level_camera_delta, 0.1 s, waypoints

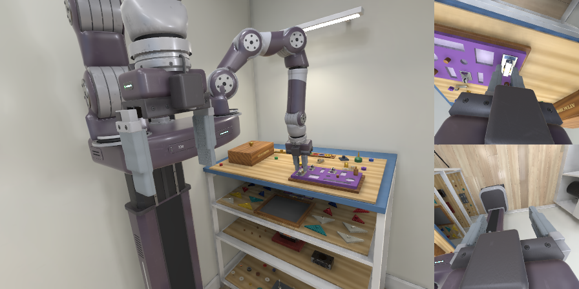R -59 90 263, 0 100 0, -65 0 -76, 94. L 325 343 854, 15 98 15, -78 2 63, 22. Base. Camera 405, -3 23 97, 99 11 0

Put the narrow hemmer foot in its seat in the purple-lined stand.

R499500500500500500500 L506484495496489497500 B500500500
